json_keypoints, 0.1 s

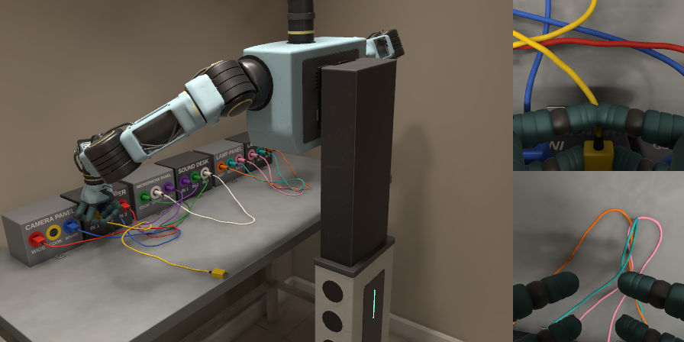R 327 -370 142, 0 0 -100, -25 97 0, 24, tips 19 -20 109, 19 20 109, -19 20 109, -19 -20 109. L 515 306 53, 4 0 -100, 0 100 0, 0, tips 19 4 106, 19 -6 107, -19 -15 107, -19 15 108. Base. Camera -643 979 641, 62 -71 -33, -77 -64 -4
{"right": {"points": [327.4, -370.0, 261.9, 333.1, -391.0, 141.8, 321.9, -348.1, 142.0], "thumb": [18.6, -20.2, 109.3], "index": [18.6, 20.4, 109.1], "middle": [-18.6, 19.9, 109.2], "ring": [-18.6, -20.3, 109.2]}, "left": {"points": [509.6, 306.0, 173.3, 514.6, 315.8, 53.4, 514.5, 295.8, 53.4], "thumb": [18.6, 3.7, 106.4], "index": [18.6, -5.7, 107.2], "middle": [-18.6, -14.7, 107.4], "ring": [-18.6, 15.1, 107.7]}, "base": [0.0, 0.0, 0.000]}

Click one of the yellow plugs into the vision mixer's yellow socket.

{"right": {"points": [328.8, -369.9, 261.4, 334.2, -391.0, 141.3, 323.0, -347.8, 141.5], "index": [18.6, 20.3, 108.8], "middle": [-18.6, 19.8, 109.3], "ring": [-18.6, -20.2, 109.3]}, "left": {"points": [515.5, 305.3, 173.5, 520.5, 315.3, 53.6, 520.4, 295.2, 53.6], "thumb": [18.6, -9.3, 93.9], "index": [18.6, 14.1, 85.8], "middle": [-18.6, 7.3, 86.4], "ring": [-18.6, -7.9, 85.2]}, "base": [0.1, 0.0, 0.000]}
